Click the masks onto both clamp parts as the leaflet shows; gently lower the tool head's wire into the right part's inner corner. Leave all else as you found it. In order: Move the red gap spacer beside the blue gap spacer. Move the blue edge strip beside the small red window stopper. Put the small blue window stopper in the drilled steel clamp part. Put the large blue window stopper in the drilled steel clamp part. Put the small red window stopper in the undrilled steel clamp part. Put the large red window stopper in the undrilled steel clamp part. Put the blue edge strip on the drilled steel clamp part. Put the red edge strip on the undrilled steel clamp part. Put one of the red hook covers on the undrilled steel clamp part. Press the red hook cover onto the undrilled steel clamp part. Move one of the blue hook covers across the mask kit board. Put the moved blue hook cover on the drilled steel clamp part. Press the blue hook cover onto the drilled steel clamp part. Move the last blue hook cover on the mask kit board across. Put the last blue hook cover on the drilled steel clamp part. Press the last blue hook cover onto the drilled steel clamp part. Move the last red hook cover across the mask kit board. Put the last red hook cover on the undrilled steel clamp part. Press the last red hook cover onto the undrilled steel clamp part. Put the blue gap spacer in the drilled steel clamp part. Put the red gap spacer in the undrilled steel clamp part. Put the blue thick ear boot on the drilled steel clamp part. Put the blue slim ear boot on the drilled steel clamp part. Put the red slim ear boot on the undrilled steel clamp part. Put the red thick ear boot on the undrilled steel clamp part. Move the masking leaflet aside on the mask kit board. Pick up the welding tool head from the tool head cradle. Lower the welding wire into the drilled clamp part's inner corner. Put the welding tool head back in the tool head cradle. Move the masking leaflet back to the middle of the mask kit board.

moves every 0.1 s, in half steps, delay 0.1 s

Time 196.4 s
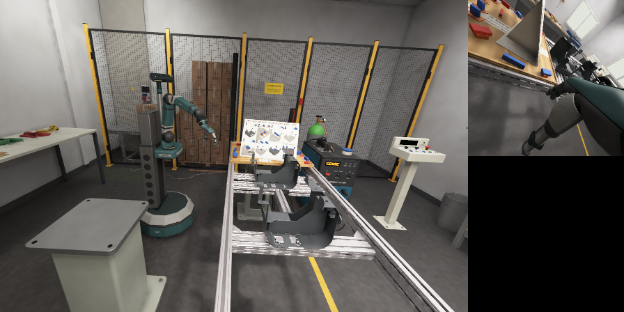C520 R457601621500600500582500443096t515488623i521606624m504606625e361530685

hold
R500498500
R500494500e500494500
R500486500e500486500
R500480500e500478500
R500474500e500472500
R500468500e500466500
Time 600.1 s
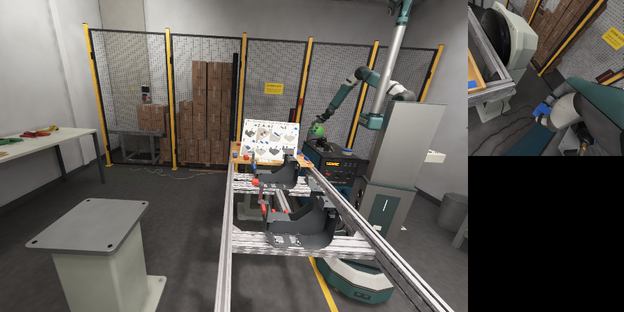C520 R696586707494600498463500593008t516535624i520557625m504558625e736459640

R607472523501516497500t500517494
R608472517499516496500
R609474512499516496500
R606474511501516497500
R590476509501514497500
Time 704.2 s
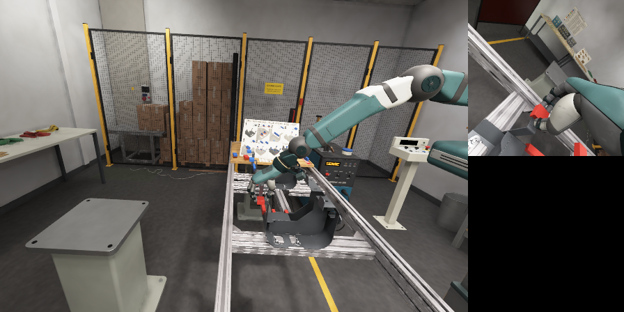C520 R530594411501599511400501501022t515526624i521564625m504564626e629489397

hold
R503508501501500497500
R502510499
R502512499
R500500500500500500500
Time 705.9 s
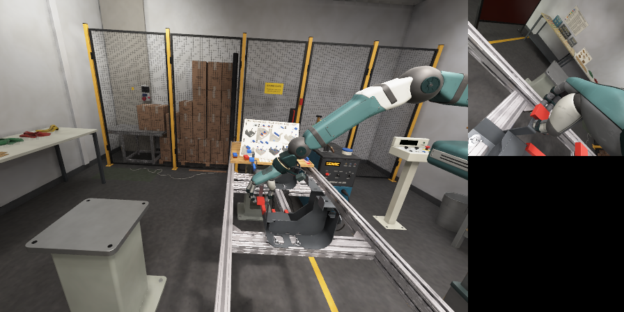C520 R531595411502599511400502501034t515521624i522570626m504570626e629489397

Rt500495500
R502494499
R500478500t500499500
R490470499t500503500
R469480501t500504500
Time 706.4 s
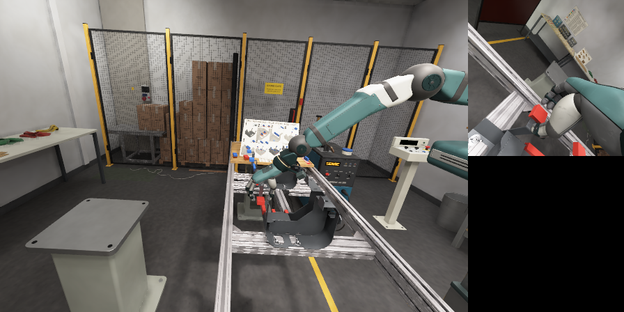C520 R530591411502599511400502501043t515516624i522574626m504574626e629487397

R462496501
R477506501
R493510500
R500512500
R503518501t500501500
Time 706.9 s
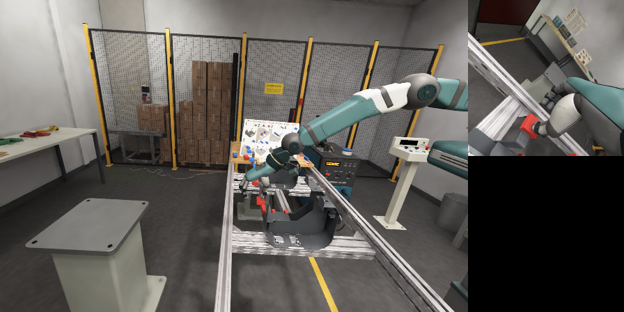C520 R525591411502599511400502501040t515519624i522574626m504574626e628494397

R501522502
R500526500
R501526502
R503528501t501503500
hold
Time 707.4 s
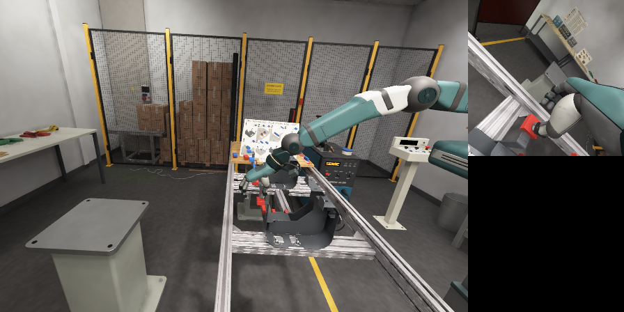C520 R525592411502599511400502501041t515518624i522574626m504574626e628496397

R501522502
R501508502t501503501
R500496500
hold
hold
R502498499t500499500
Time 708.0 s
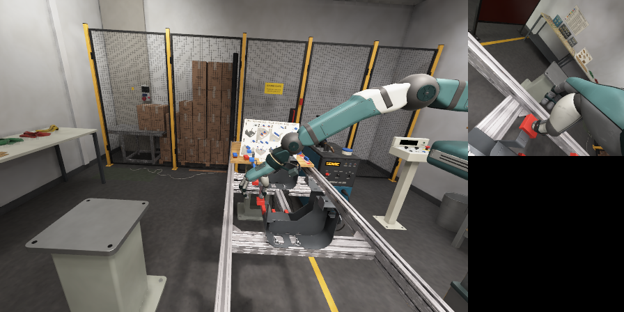C520 R525592411502599511400502501038t516521625i522574626m504574626e628494397

hold
R502492503
R507476515
R515462533500504500500
R529464563500508500500
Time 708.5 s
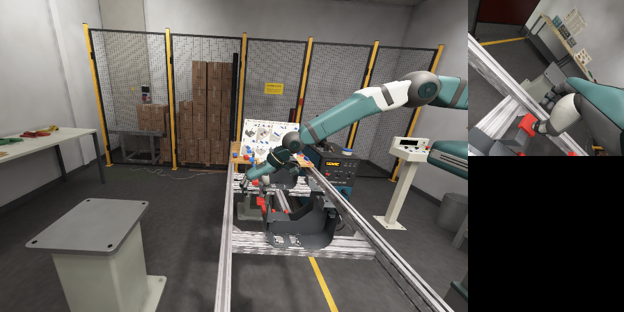C520 R525589412502599511400501501039t516520625i522574626m504574626e628491398

R536470586502512499500
R541476597502514499500
R544478598503514501500
R547478596503514501500
R550478596502514499500
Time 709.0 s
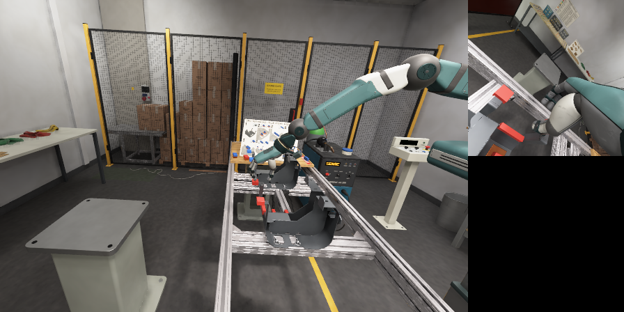C520 R535582434502599512401501511039t516520625i522574626m504574626e633479407

R552478595502514499500
R555478593502514499500
R559478591502514499500
R562478589502514499500
R566478588503514501500
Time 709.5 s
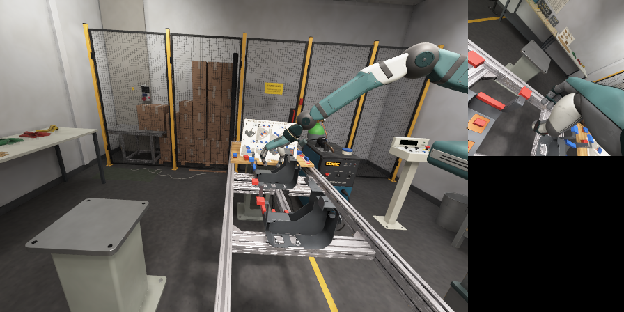C520 R551575460505599514403501526039t516520625i522574626m504574626e642469419

R567478585503514501500
R570478583502514499500
R573478579502514499500
R574476578502514499500
R578478576502514499500
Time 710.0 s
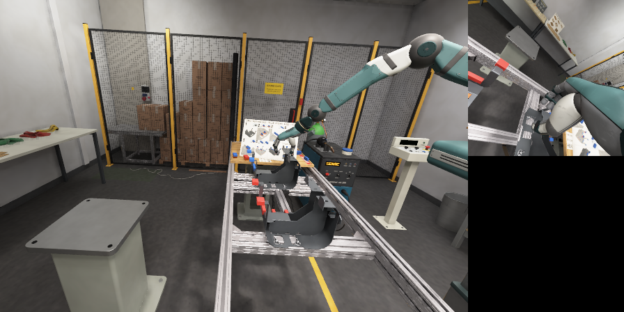C520 R569569482506599515408500539039t516520625i522574626m504574626e651461428

R580478572502514499500
R583476570502514499500
R587476568502514499500
R587476565502514499500
R588476562502514499500
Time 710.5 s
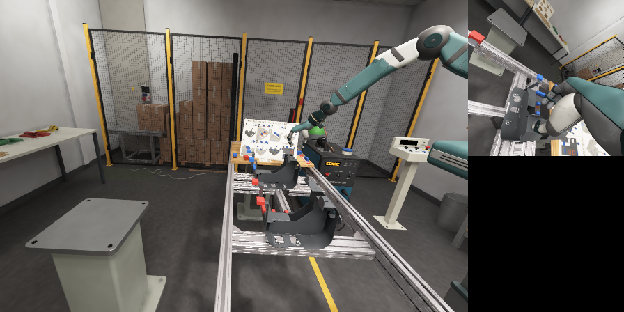C520 R591563500509598516414500551039t516520625i522574626m504574626e662453434

R590478558502514499500
R593478556501514497500
R596476552501516497500
R598476549502516499500
R593476545502514499500
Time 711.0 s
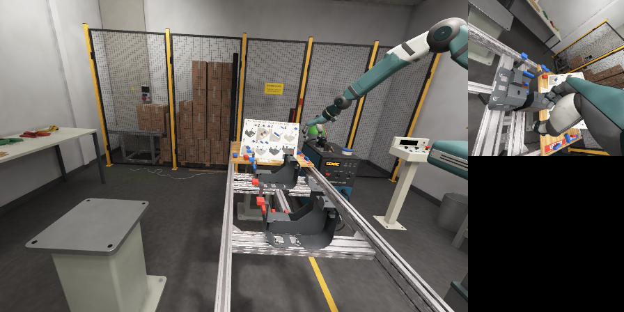C520 R615557514512598516422500563039t516520625i522574626m504574626e674447437

R579480537502512499500
R559488529502508499500
R530494517
hold
hold
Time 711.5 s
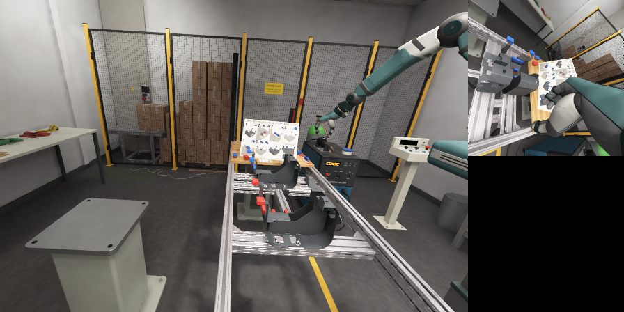C520 R629553521514598516427499568039t516520625i522574626m504574626e680444438

R503500501
hold
hold
R503500501500500500500
hold
hold
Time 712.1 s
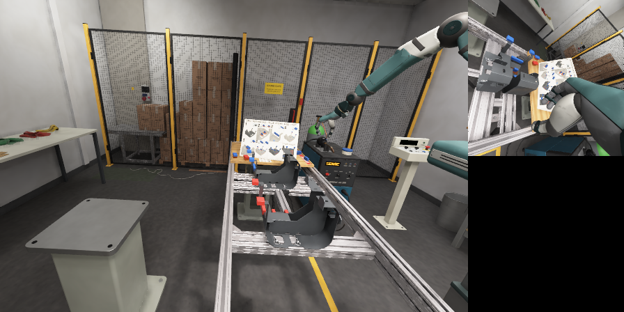C520 R630553521515598516427500568039t516520625i522574626m504574626e680444438

hold
B505500499
B516500496
B530500493
B542500490
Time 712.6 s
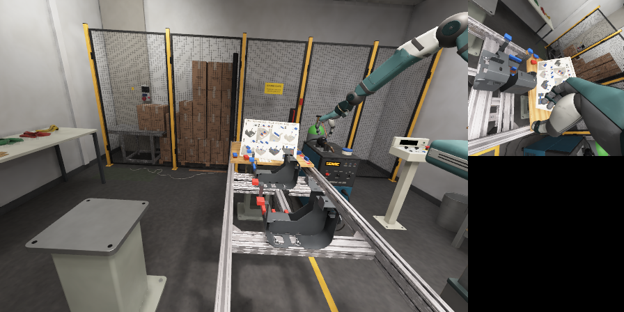C520 R632553528515597516428499569039t516520625i522574626m504574626e682444445

B552499487
B558499485
B562499486
B563499486
B560499486
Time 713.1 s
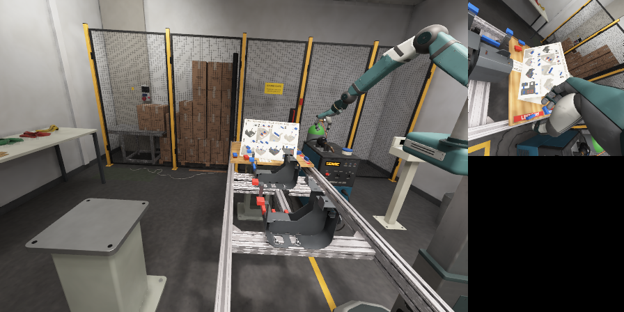C520 R645553563516598515432500573039t516520625i522574626m504574626e690444477

B555499487
B547500489
B536500492
B522500494
B510500497
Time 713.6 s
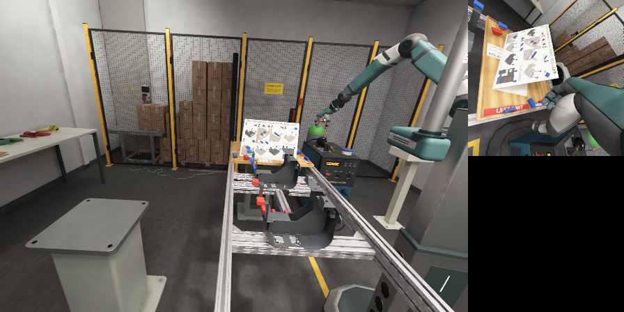C520 R654553588516598514434500575039t516520625i522574626m504574626e695444498

B505500503
B509500510
B517500518
B526501525
R499502506 B533501533
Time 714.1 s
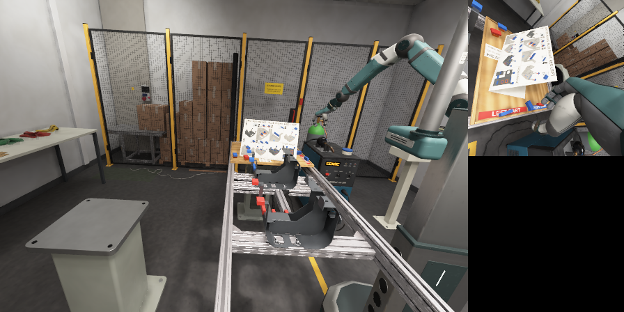C520 R649553592516598515431500572039t516520625i522574626m504574626e694444506

R497500500 B539501538
B545502545
B551502551
R499502503 B556503555
B561503560
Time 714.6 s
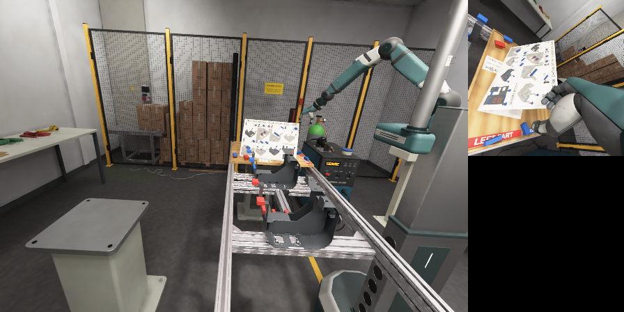C520 R624553602513598518419500559039t516520625i522574626m504574626e684444525

B565504563
R498500501 B568504566
B570505568
B571505569
B573505570
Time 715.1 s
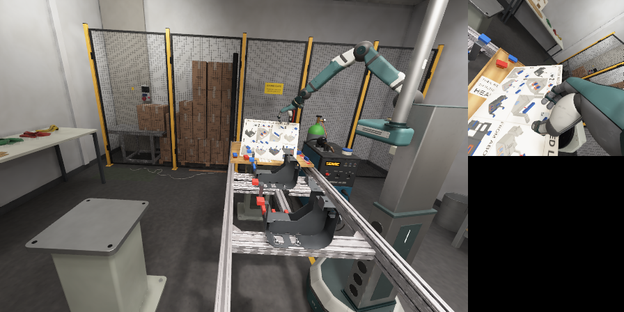C520 R587553609508598520407500537039t516520625i522574626m504574626e664444550

B573505570
B571505569
B570505567
B567504564
B564504562
